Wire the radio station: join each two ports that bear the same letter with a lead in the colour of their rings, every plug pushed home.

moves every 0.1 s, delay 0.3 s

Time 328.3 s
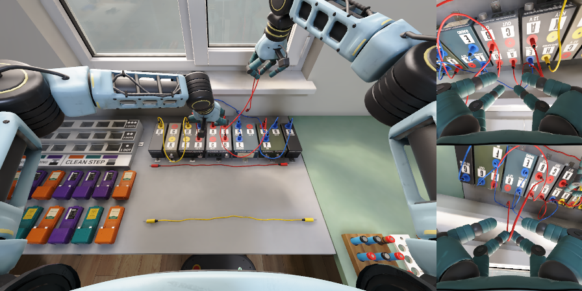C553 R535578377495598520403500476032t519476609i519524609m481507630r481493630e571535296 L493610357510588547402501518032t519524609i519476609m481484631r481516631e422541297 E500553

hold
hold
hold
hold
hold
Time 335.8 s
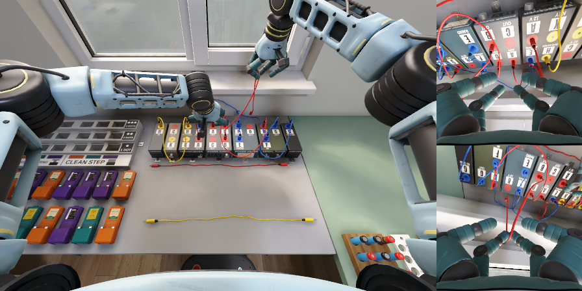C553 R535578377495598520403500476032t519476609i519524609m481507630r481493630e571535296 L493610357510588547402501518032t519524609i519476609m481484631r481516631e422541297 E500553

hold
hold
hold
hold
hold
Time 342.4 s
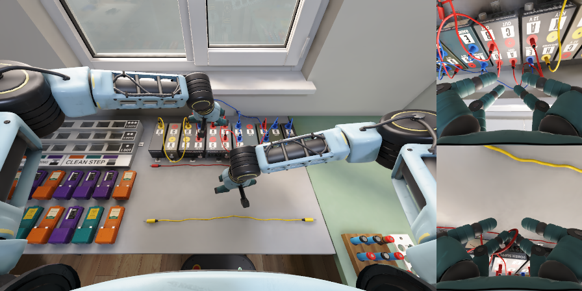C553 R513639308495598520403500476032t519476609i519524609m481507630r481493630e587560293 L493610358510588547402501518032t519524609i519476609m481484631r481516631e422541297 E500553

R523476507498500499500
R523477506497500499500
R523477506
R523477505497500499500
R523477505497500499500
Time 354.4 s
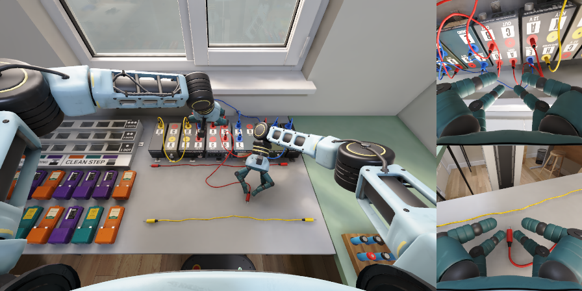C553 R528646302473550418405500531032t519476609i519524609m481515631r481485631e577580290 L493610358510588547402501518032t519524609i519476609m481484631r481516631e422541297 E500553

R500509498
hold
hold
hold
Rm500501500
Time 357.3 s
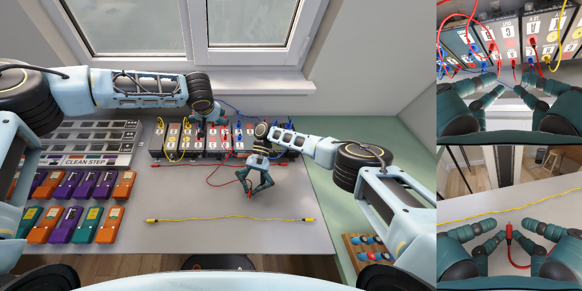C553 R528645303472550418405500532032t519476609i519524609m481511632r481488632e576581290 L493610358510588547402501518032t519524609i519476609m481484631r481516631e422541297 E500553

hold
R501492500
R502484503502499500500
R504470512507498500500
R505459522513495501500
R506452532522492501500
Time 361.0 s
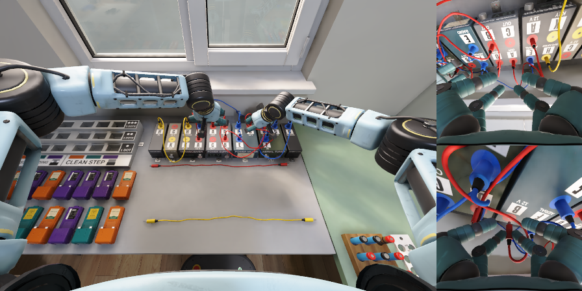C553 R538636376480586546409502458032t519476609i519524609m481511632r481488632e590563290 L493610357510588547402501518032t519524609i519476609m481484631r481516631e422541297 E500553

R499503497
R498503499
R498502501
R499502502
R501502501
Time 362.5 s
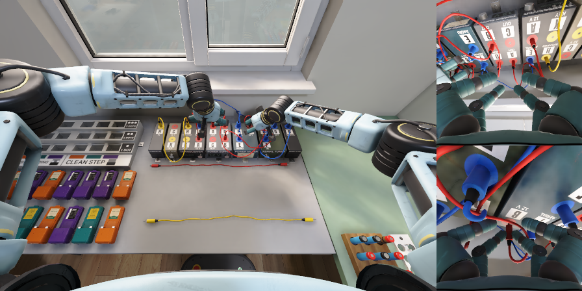C553 R538639376479586547409501458032t519476609i519524609m481511632r481488632e590565290 L493610358510588547402501518032t519524609i519476609m481484631r481516631e422541297 E500553

R500503497
R498503498
R498503501
R499503502
R501502501
R502502499
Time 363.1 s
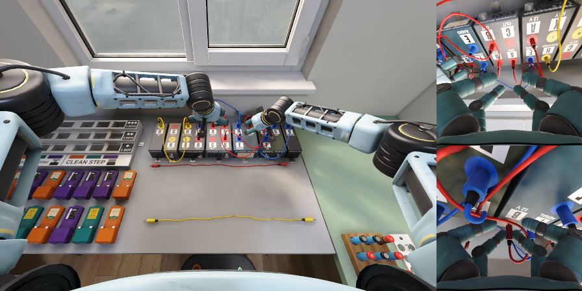C553 R538639376479585548409501458032t519476609i519524609m481511632r481488632e590565290 L493610358510588547402501518032t519524609i519476609m481484631r481516631e422541297 E500553

hold
R500502498
R500501498
hold
hold
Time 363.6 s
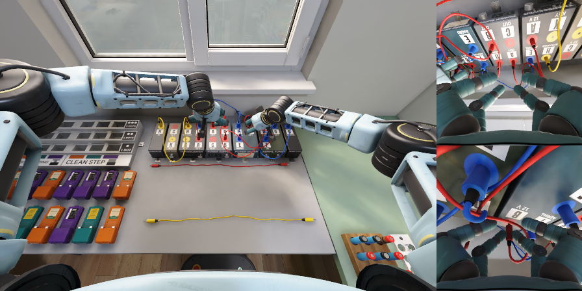C553 R538639376478585547409501458032t519476609i519524609m481511632r481488632e590565290 L493610358510588547402501518032t519524609i519476609m481484631r481516631e422541297 E500553

hold
Rm500486492r500515492
Rm500485492r500516492
hold
Rr500515493
hold
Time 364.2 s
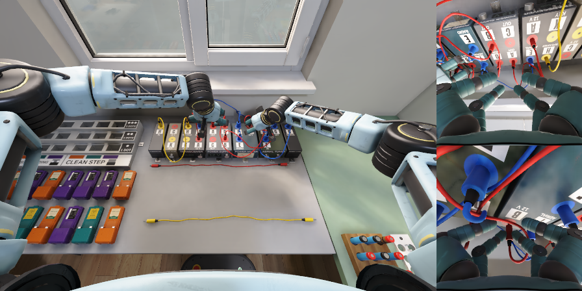C553 R538639376479585547409501458032t519476609i519524609m481511631r481488631e590565290 L493610358510588547402501518032t519524609i519476609m481484631r481516631e422541297 E500553

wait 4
R500502499
R500503499500500501500
R500504498
R501504497
R499504497
R498504499
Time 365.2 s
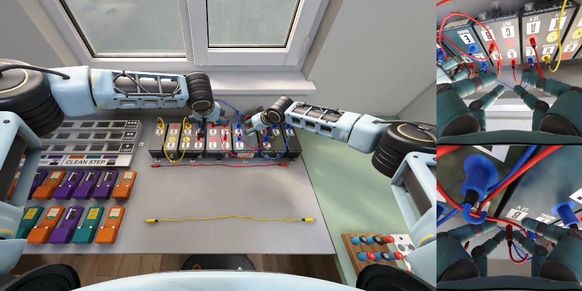C553 R538639376478585547409500458032t519476609i519524609m481512631r481489631e590565290 L493610358510588547402501518032t519524609i519476609m481484631r481516631e422541297 E500553

R498503501
R499503502
R501503501
R502503500
R502503498
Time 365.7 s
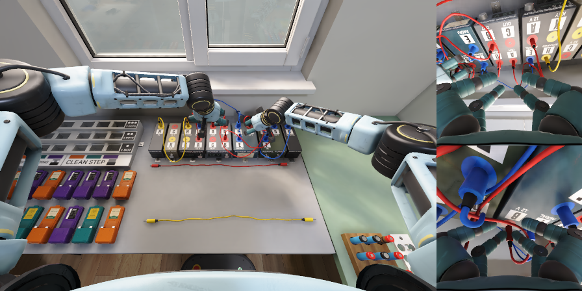C553 R538639376478585548409500458032t519476609i519524609m481511631r481489630e590566290 L493610358510588547402501518032t519524609i519476609m481484631r481516631e422541297 E500553

R501502498
R500501498
R500499498
hold
R500499499
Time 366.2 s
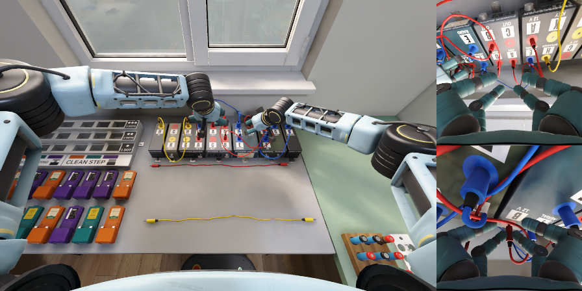C553 R538640376478585548409500458032t519476609i519524609m481511630r481489630e590566290 L493610358510588547402501518032t519524609i519476609m481484631r481516631e422541297 E500553

hold
hold
Rm500505500r500493500
Rm500508500r500489499
Rm500509500r500487499
Rm500506500r500493500
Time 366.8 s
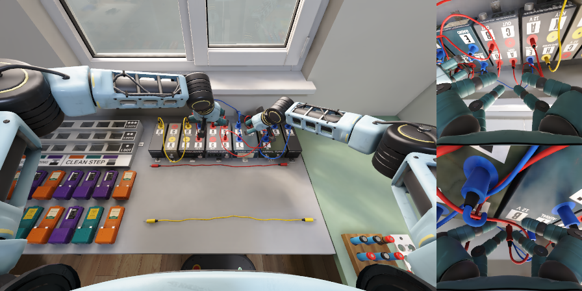C553 R538639376478585547409500458032t519476609i519524609m481511630r481489630e590566290 L493610358510588547402501518032t519524609i519476609m481484631r481516631e422541297 E500553

Rm500499500r500502501
Rr500506501
Rm500496501r500506501
hold
hold
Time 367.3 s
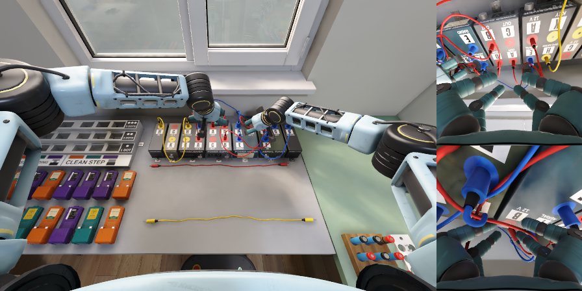C553 R538639376478585547409500458032t519476609i519524609m481519630r481478630e590566290 L493610358510588547402501518032t519524609i519476609m481484631r481516631e422541297 E500553

Rm500502500r500498500
hold
hold
hold
hold
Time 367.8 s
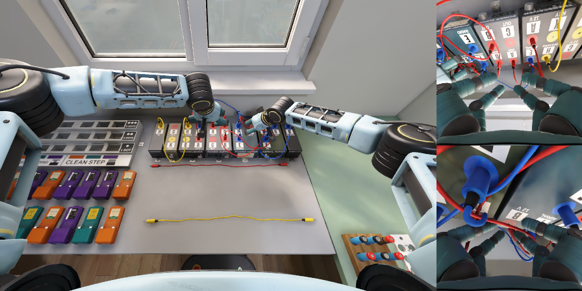C553 R538639376478585547409500458032t519476609i519524609m481516631r481483631e590566290 L493610358510588547402501518032t519524609i519476609m481484631r481516631e422541297 E500553

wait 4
R499499499500498498500
R498498500500496495500
R497498501500494492500
R497497502499492490500
R496498503499490488500
R496498503499489487500
R495498503500488487500
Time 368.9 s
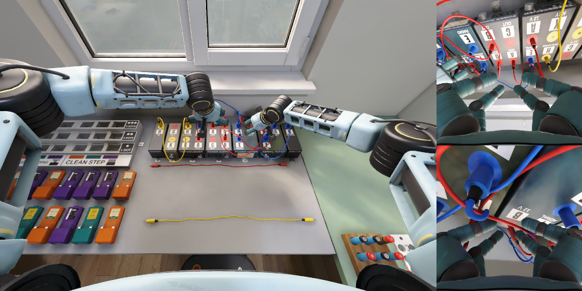C553 R538639376481587546411505454032t519476609i519524609m481518631r481482631e589565290 L493610358510588547402501518032t519524609i519476609m481484631r481516631e422541297 E500553

R496499503500489487500
R496499503500490488500
R496499503499491489500
R497499502499493491500
R498500501500495494500
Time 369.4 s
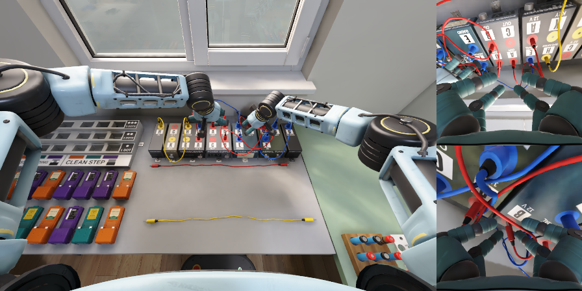C553 R537639378489590543421519441032t519476609i519524609m481518631r481482631e583564293 L493610358510588547402501518032t519524609i519476609m481484631r481516631e422541297 E500553

R499500500500497496500
hold
hold
hold
R500499497e499497501
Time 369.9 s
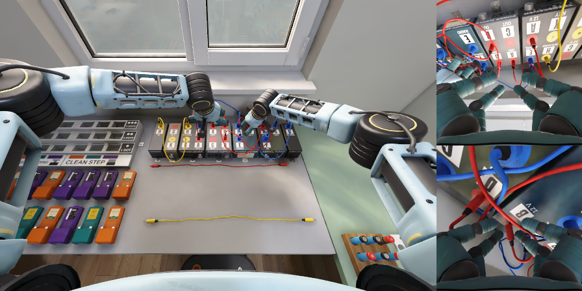C553 R536639379494591542428525435032t519476609i519524609m481518631r481482631e579564295 L493610357510588547402501518032t519524609i519476609m481484631r481516631e422541297 E500553

R501498496
hold
hold
hold
hold
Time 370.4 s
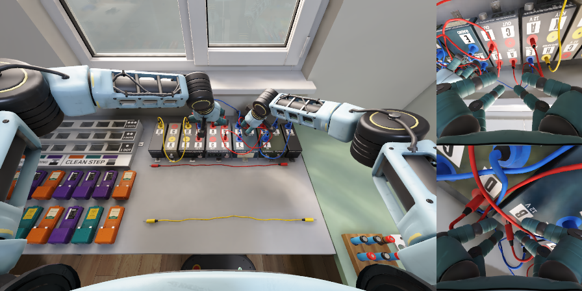C553 R536639378495591542429526435032t519476609i519524609m481518631r481482631e579562295 L493610357510588547402501518032t519524609i519476609m481484631r481516631e422541297 E500553

Rm500487498r500514498
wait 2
Rm500487496r500513496
Rm500483494r500517494
hold
Rm500483494
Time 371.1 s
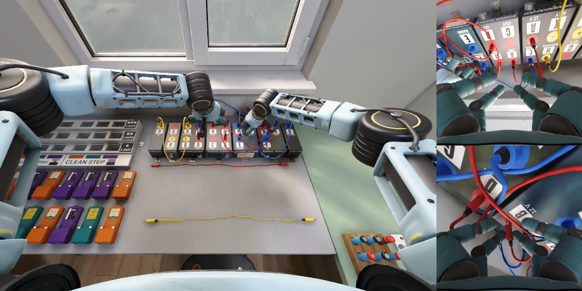C553 R536639378495591542429526435032t519476609i519524609m481513631r481488631e579562295 L493609357510588547402501518032t519524609i519476609m481484631r481516631e422541297 E500553

hold
hold
Rm500487496r500513496
Rm500484494r500517494
Rm500481492r500520493
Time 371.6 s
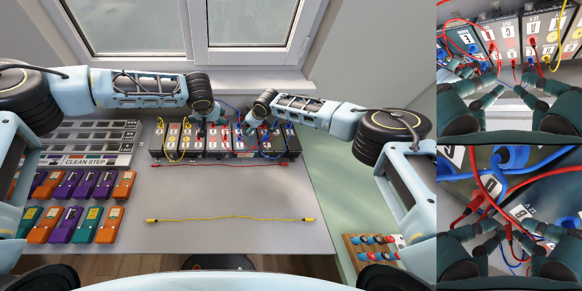C553 R536638378495591542429526435032t519476609i519524609m481512632r481488632e579562295 L493609358510588547402501518032t519524609i519476609m481484631r481516631e422541297 E500553

Rm500478489r500521492
hold
hold
hold
hold
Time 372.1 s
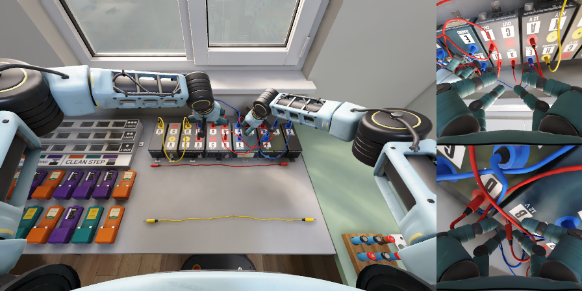C553 R536638378495591542429526435032t519476609i519524609m481512633r481488633e579562295 L493609358510588547402501518032t519524609i519476609m481484631r481516631e422541297 E500553

hold
R499501498
hold
R498501497
R499501497500501501500
R500500497499503503500
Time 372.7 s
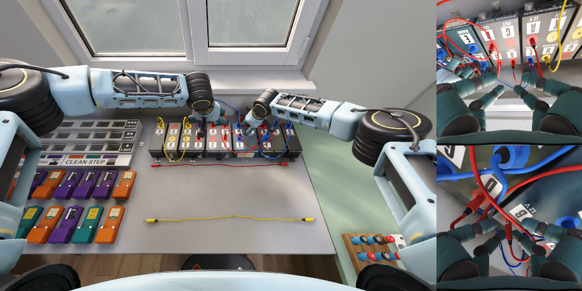C553 R536638378495591542429526435032t519476609i519524609m481511632r481488634e579562295 L493609358510588547402501518032t519524609i519476609m481484631r481516631e422541297 E500553

R501500497499505505500
R502499497498507507500
R503499497498508509500
R504500496498509510500
R505500496498509511500
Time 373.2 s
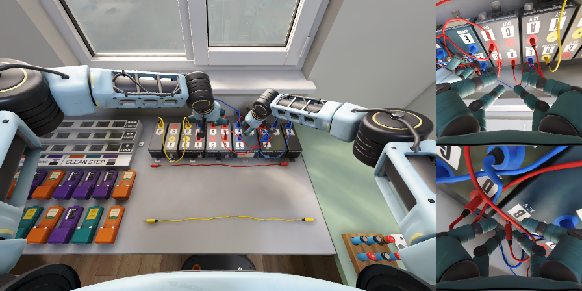C553 R536638378494591542427524436032t519476609i519524609m481511632r481488634e580562295 L493609358510588547402501518032t519524609i519476609m481484631r481516631e422541297 E500553

R505500496498509511500
R506501496498509510500
R505502496498509510500
R505502496498508509500
R503501497498507508500
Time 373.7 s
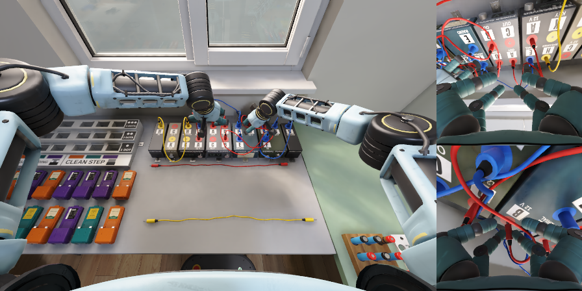C553 R537638377487590541417513445032t519476609i519524609m481511632r481487634e584563293 L493609358510588547402501518032t519524609i519476609m481484631r481516631e422541297 E500553

R502501497499505506500
R501499498
R500499498
hold
hold
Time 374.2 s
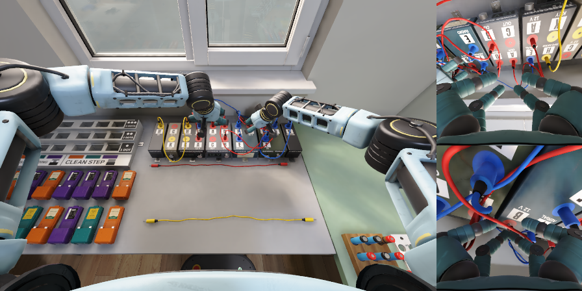C553 R538639376480589541411502454032t519476609i519524609m481504630r481494632e587564291 L493609357510588547402501518032t519524609i519476609m481484631r481516631e422541297 E500553

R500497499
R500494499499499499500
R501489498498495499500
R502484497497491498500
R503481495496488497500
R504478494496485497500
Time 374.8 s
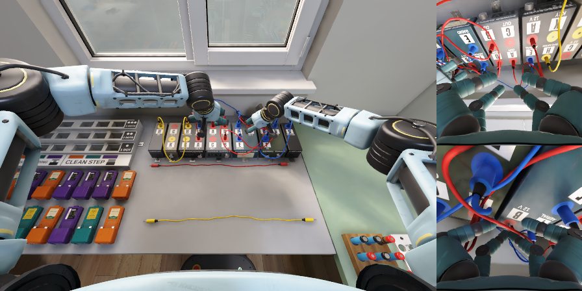C553 R538638376480589541411500455032t519476609i519524609m481504630r481494632e587564291 L493609357510588547402501518032t519524609i519476609m481484631r481516631e422541297 E500553

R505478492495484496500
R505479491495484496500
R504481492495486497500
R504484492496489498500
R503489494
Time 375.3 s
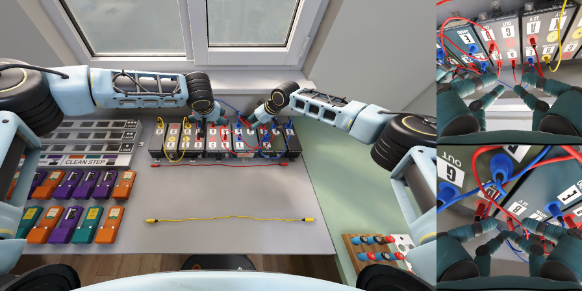C553 R540631374477592533419501441032t519476609i519524609m481504630r481494632e589562291 L493609357510588547402501518032t519524609i519476609m481484631r481516631e422541297 E500553

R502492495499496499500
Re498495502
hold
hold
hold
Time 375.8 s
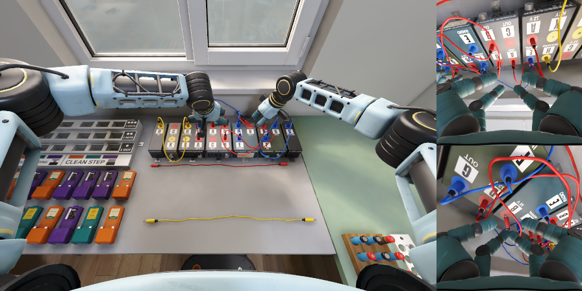C553 R541626372476594525428500430032t519476609i519524609m481504630r481494632e589559291 L493609357510588547402501518032t519524609i519476609m481484631r481516631e422541297 E500553

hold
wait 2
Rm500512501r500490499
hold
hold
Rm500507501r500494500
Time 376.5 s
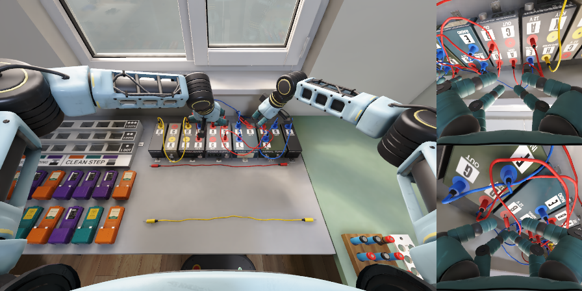C553 R541626372476594524429500430032t519476609i519524609m481504630r481494632e589558291 L493610357510588547402501518032t519524609i519476609m481484631r481516631e422541297 E500553

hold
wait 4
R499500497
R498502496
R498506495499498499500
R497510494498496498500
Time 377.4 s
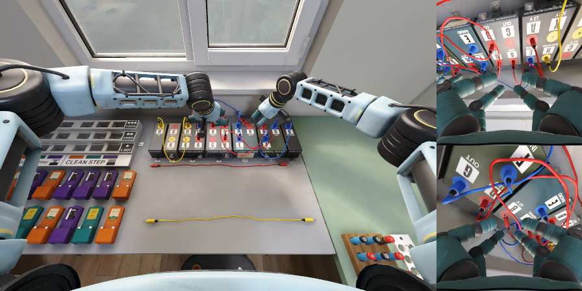C553 R541626372476594524429500430032t519476609i519524609m481516631r481483631e589558291 L493610357510588547402501518032t519524609i519476609m481484631r481516631e422541297 E500553

R496514494498495497500
R496516494497494497500
R496517496497494496500
R497517497497494496500
R497516498498495497500
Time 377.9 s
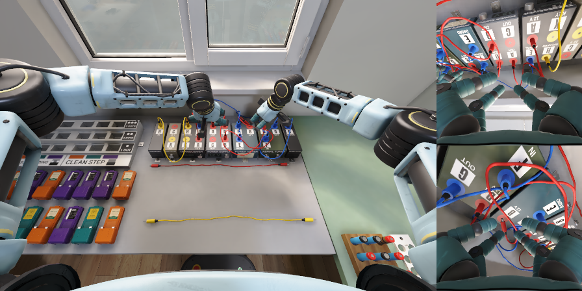C553 R541629370477595522432500427032t519476609i519524609m481517631r481483631e589560291 L493610357510588547402501518032t519524609i519476609m481484631r481516631e422541297 E500553

R498514498498496498500
R498510499
R499506499
R499503499500499499500
hold
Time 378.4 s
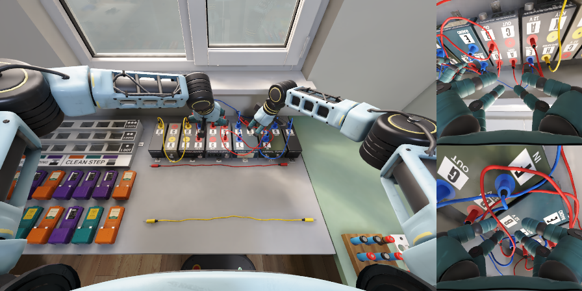C553 R540636369479596516437500422032t519476609i519524609m481517631r481483631e584563293 L493610357510588547402501518032t519524609i519476609m481484631r481516631e422541297 E500553

hold
hold
R500499499m500492500r500507500
Rm500488498r500512498
hold
hold
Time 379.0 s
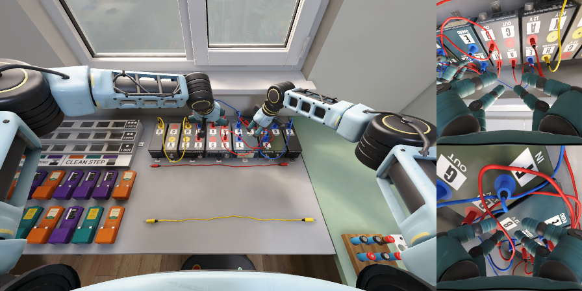C553 R539637369480597516438500421032t519476609i519524609m481517631r481483631e582564294 L493610357510588547402501518032t519524609i519476609m481484631r481516631e422541297 E500553

hold
hold
hold
hold
hold
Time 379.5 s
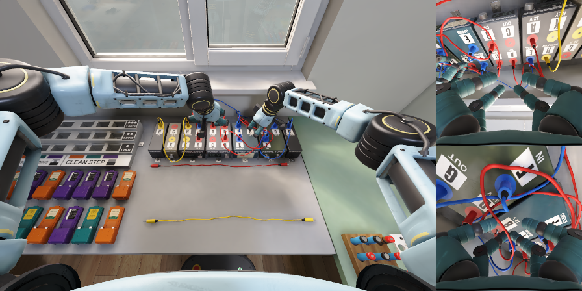C553 R539637370480597516438500421032t519476609i519524609m481507630r481493630e582564294 L493610357510588547402501518032t519524609i519476609m481484631r481516631e422541297 E500553

R500495499
R500490500
R499481501
R498473502
R498465502
R498460502
R499457501e501481502
R499456500e502479500
